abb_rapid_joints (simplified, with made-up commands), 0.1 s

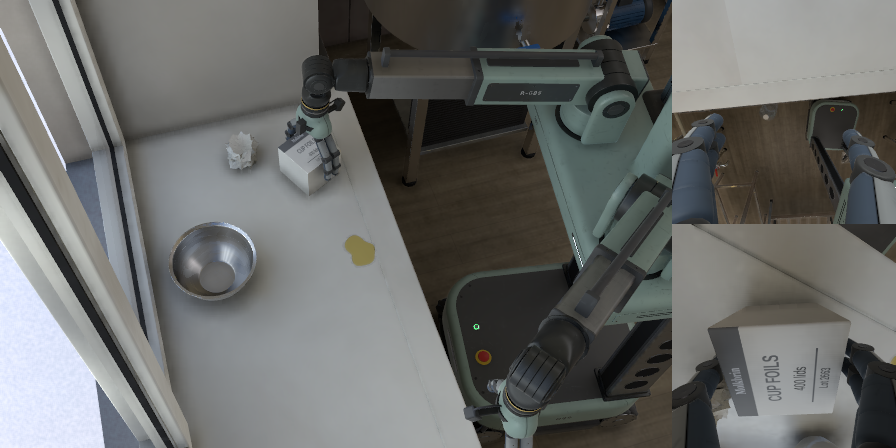R joints 2 96 189 4 -91 -128, 677 -177 1047, 9 6 -99, -59 80 0, 120, tips 0 -69 145, 12 68 147, -12 68 147. L joints 44 116 177 0 -115 46, 439 545 1237, 0 0 -100, 0 -100 0, 126, tips 0 75 145, 12 -74 147, -12 -74 147. Torso joints 715. Camera 764 910 2535, -7 -52 -85, -99 13 0
T_ROB_R: MoveAbsJ [2.2,96.1,189.5,3.9,-91.2,-128.4], v10, fine, tool0;
T_ROB_R: g_MoveTo 120.2;
T_ROB_R: Set_thumb [0.0,-69.3,145.4];
T_ROB_R: Set_index [11.5,67.7,146.7];
T_ROB_R: Set_middle [-11.5,68.3,146.8];
T_ROB_L: MoveAbsJ [43.9,115.6,176.8,0.0,-115.2,46.1], v10, fine, tool0;
T_ROB_L: g_MoveTo 126.1;
T_ROB_L: Set_thumb [0.0,75.2,145.4];
T_ROB_L: Set_index [11.5,-74.1,146.5];
T_ROB_L: Set_middle [-11.5,-74.1,146.5];
Set_torso [715.0];

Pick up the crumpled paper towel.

T_ROB_R: g_MoveTo 120.3;
T_ROB_R: Set_thumb [0.0,-69.7,145.5];
T_ROB_R: Set_index [11.5,67.7,146.8];
T_ROB_R: Set_middle [-11.5,68.2,146.9];
